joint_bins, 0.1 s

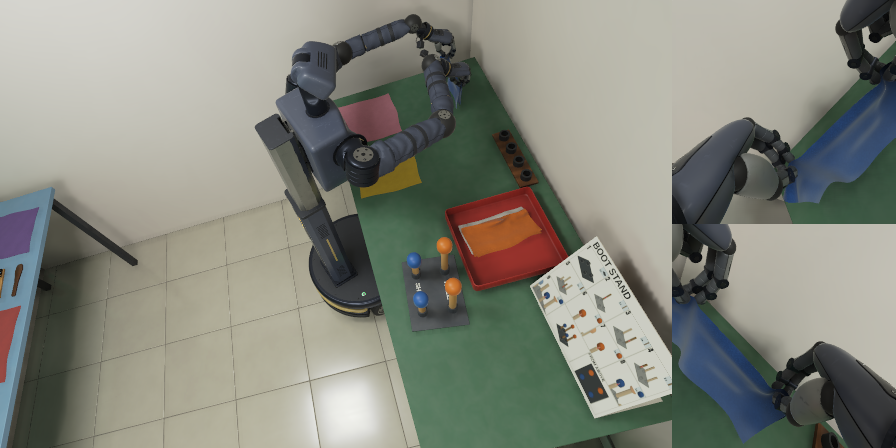R joints 78 -3 -85 62 31 -77 75, 679 76 143, 17 -6 -98, 98 -9 17, 0, tips 16 41 123, 23 54 125, 6 52 125, -10 43 56, -22 41 51. L joints 67 37 -59 62 75 -50 -16, 737 246 146, 17 -5 -98, -84 52 -17, 0, tips 20 -42 123, 24 -61 124, 8 -48 126, -10 -42 56, -22 -42 51. Torso joints 695. Base. Camera -223 -1051 1489, 9 53 -84, 85 -48 -21

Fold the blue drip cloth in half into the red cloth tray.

126 128 125 129 126 129 129 0 128 128 128 128 128 128 128 128 128 128 128 128 128 128 128 126 129 127 130 128 130 129 0 128 128 128 128 128 128 128 128 128 128 128 128 128 128 128 128 128 128 128
